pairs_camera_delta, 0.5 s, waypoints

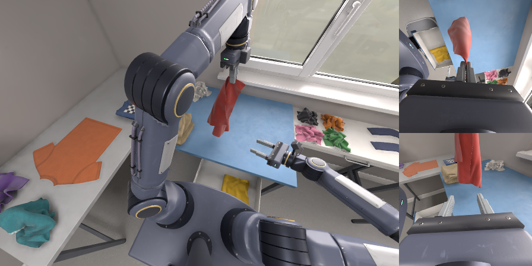R 272 62 638, -72 -33 60, 65 -63 42, 55. L 129 -206 509, 14 53 84, 58 -73 36, 2. Base. Camera 1555, 0 -56 -83

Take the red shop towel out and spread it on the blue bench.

R: position x=+0 y=+0 z=+0 | L: position x=+0 y=+0 z=+0 grip=-2 | base forward=+0 left=+0 turn_left=+0.0
